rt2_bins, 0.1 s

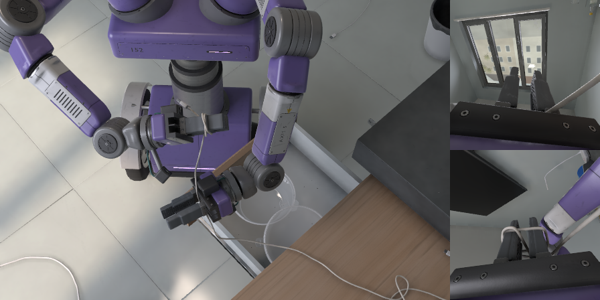R 502 121 437, -2 96 28, -40 25 -88, 16. L 624 19 261, 52 -85 0, 82 50 27, 22. Camera 1111 191 1410, -49 -5 -87, -6 100 -3

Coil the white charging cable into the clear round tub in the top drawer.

0 128 128 128 128 128 128 114 128 128 128 128 128 128 195
